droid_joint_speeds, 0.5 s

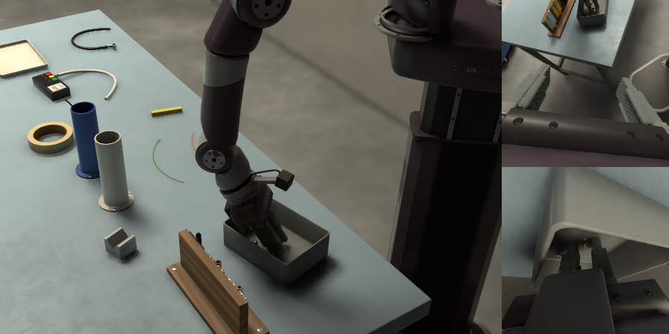R joints 60 68 33 72 27 36 7, 249 -398 21, 2 49 -87, -100 5 0, 20. L joints -7 43 11 102 65 55 -5, 418 -23 282, -18 -72 -67, -71 57 -42, 94. Torso joints 912. Camera 1157 -354 839, -81 -8 -58, -11 99 1

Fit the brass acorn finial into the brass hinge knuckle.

[0.00, -0.01, 0.00, 0.01, 0.00, 0.00, 0.00, 0.78, 0.00, 0.00, 0.00, 0.00, 0.00, 0.00, 0.00, 0.00, 0.000]
